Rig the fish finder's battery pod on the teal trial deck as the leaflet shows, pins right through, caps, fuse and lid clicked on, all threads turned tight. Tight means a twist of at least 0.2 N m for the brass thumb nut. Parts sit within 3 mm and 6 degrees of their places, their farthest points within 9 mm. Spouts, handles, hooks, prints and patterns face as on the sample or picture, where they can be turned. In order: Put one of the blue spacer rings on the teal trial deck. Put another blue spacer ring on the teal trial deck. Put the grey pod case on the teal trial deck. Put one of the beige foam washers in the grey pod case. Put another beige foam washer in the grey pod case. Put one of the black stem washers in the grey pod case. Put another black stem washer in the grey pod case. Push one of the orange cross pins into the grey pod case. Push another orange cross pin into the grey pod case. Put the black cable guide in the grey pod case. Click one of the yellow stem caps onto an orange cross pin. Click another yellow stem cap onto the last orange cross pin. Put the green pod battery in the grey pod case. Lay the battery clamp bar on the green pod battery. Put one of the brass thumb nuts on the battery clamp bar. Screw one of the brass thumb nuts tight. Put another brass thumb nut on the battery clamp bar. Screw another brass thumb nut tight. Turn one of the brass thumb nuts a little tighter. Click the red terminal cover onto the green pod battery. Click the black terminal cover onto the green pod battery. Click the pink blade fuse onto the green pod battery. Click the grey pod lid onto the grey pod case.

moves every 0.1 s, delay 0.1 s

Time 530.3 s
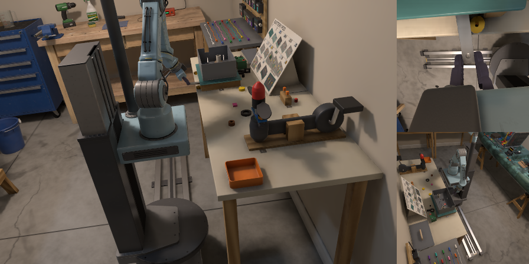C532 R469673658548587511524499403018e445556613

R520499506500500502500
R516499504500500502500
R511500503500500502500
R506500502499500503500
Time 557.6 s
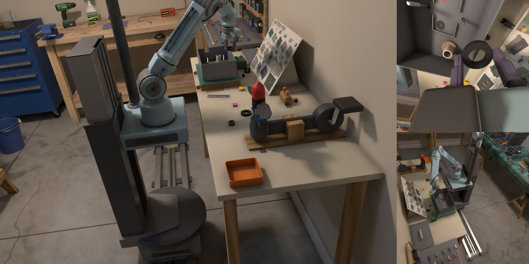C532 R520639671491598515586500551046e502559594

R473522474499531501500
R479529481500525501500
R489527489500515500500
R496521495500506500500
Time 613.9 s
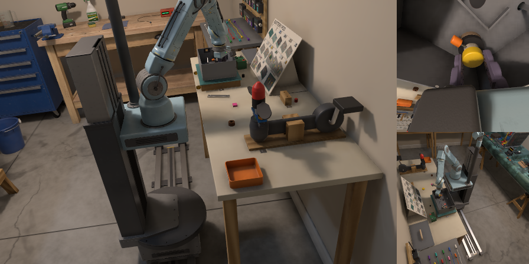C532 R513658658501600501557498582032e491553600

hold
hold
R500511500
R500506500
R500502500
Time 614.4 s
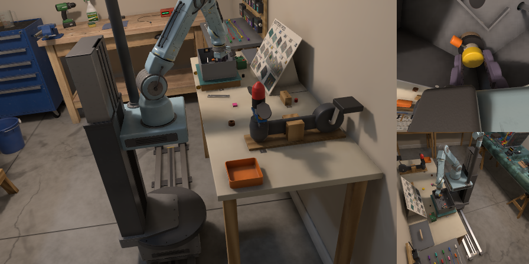C532 R513658658501600501557498582032e491553600

R500499500
R500498500
hold
hold
R500498500499500501510
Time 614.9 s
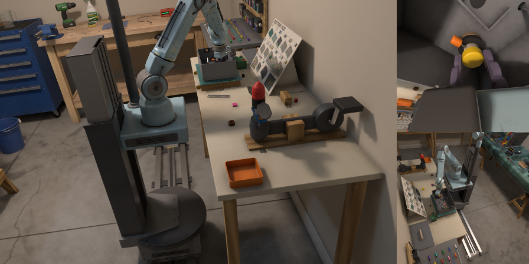C532 R513658658501600501557499582032e491553600

R500498500499500501508
hold
hold
hold
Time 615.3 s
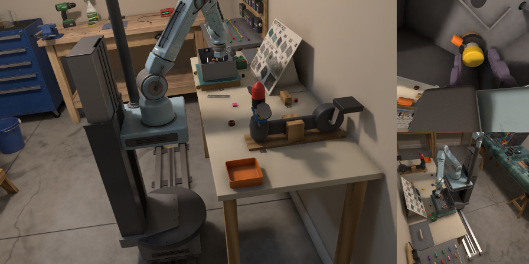C532 R513657658500600500557500582040e491553600

hold
R500500500
R499498499
R499490499
R500479499
R501466499
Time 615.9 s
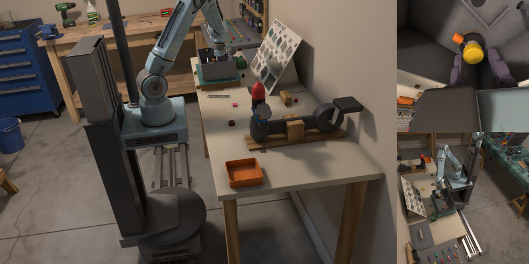C532 R512654657500600500557500582040e490552599

R502458498
R506462491
R513473482500500500503
R521491472
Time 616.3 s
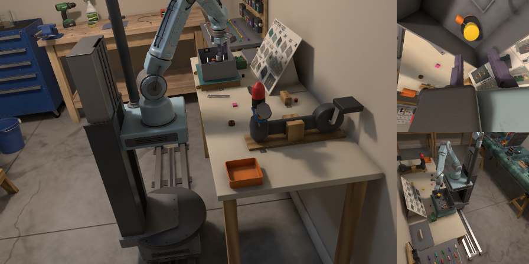C532 R515638654500600500557500582040e483546593

R526506465
R529517462
R529522461
R528523462
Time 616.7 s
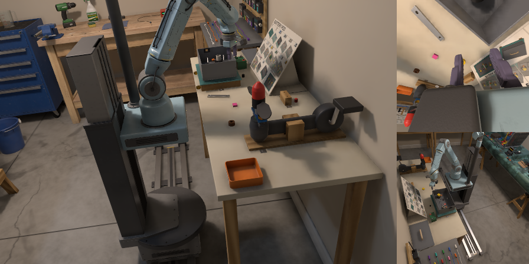C532 R526641639500600500558500582043e485545585

R528524462
R528524462
R528525462
R526527464
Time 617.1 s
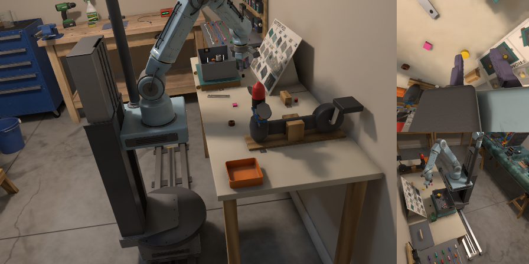C532 R538652622500600500557500582043e492549577

R526530465
R522532471
R517534477
R510530486
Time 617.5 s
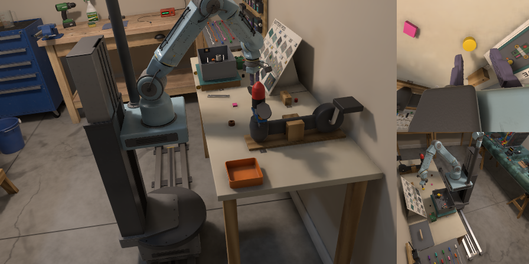C532 R548665607499600500557500582043e502556571

R504521495
R501511499
hold
hold
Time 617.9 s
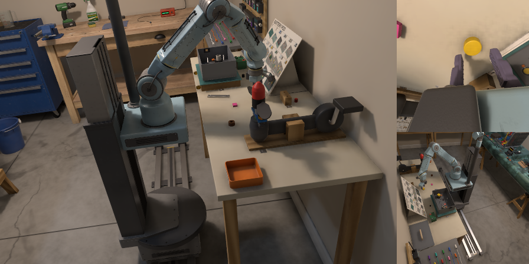C532 R550673605500600500557500582043e508561570

hold
R500508501
R500516500
R500518500
R500514500
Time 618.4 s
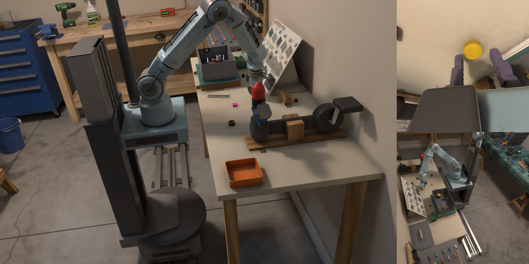C532 R550677605500600500557500582043e509563571

R500508500
hold
hold
R500500500500500500460
